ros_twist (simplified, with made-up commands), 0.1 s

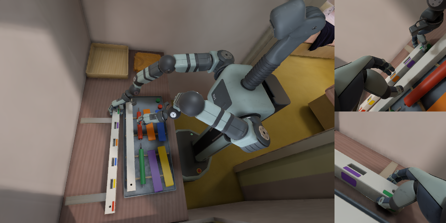R 646 -124 813, 12 47 -87, 99 1 14, 38, tips 14 14 105, 20 65 105, 5 63 105, -8 34 51. L 482 -7 920, 32 -2 -95, -95 -3 -32, 37, tips 13 -15 104, 20 -64 105, 5 -65 106, -8 -34 56. Base. Camera 546 391 1727, -22 -49 -84, -98 11 19

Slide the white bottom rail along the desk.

right_twist: {linear: {x: 0.004, y: -0.126, z: 0.001}, angular: {x: 0.00, y: 0.00, z: 0.00}}
right_gripper: {position: 0.023}
right_thumb: {thumb_x: 0.000, thumb_y: 0.000, thumb_z: 0.000}
right_index: {index_x: 0.000, index_y: 0.000, index_z: 0.000}
right_middle: {middle_x: 0.000, middle_y: 0.000, middle_z: 0.000}
right_ring: {ring_x: 0.000, ring_y: 0.000, ring_z: -0.013}
left_twist: {linear: {x: 0.016, y: -0.150, z: -0.111}, angular: {x: 0.00, y: 0.00, z: 0.00}}
left_gripper: {position: 0.037}
left_thumb: {thumb_x: 0.000, thumb_y: 0.000, thumb_z: 0.000}
left_index: {index_x: 0.000, index_y: 0.000, index_z: 0.000}
left_middle: {middle_x: 0.000, middle_y: 0.000, middle_z: 0.000}
left_ring: {ring_x: 0.000, ring_y: 0.000, ring_z: 0.000}
cmd_vel: {linear: {x: 0.000, y: -0.001}, angular: {z: -0.01}}
